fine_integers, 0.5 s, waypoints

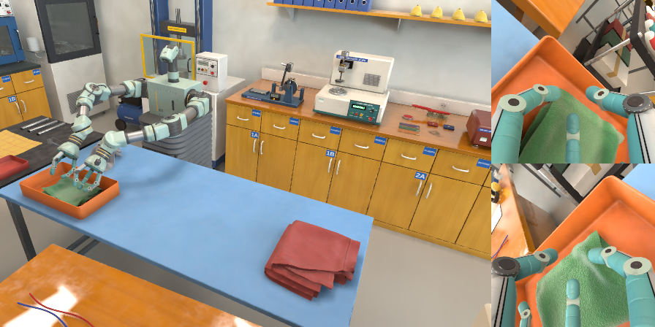R 810 -76 102, 80 7 -60, -56 -26 -78, 44, tips 0 -30 146, 26 15 147, -26 15 147. L 827 97 97, 80 -6 -60, 57 -25 78, 37, tips 0 26 147, 23 -13 147, -23 -13 146. Base. Camera 1616 1232 940, -79 -36 -50, -45 89 5
80954,-7563,10226,-19143,14092,-8898,4388,0,-2983,14639,2597,1488,14663,-2603,1505,14661,82729,9664,9707,19061,14232,8974,3676,0,2637,14658,2287,-1302,14679,-2291,-1322,14647,0,0,0

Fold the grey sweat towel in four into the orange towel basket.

76836,-9291,16114,-20544,15301,-7377,4392,0,-2942,14637,2557,1454,14657,-2563,1470,14654,77162,9443,15523,20436,15372,7398,3851,0,2738,14658,2388,-1402,14679,-2375,-1426,14653,0,-14,-4
